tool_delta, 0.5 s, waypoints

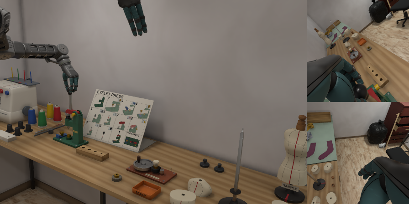R -50 58 1094, 22 88 42, 35 33 -88, 96, tips 15 -12 123, 21 106 124, 4 106 125, -13 107 122. L -446 469 1772, -1 100 1, -75 -1 66, 25, tips 15 -26 124, 24 -66 126, 6 -66 125, -10 -43 56. Base. Camera 784, 1 28 96, 100 -3 0

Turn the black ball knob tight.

R500500500 L501500500500501407513t501506500i499492500m500494500r500502505 B500500500
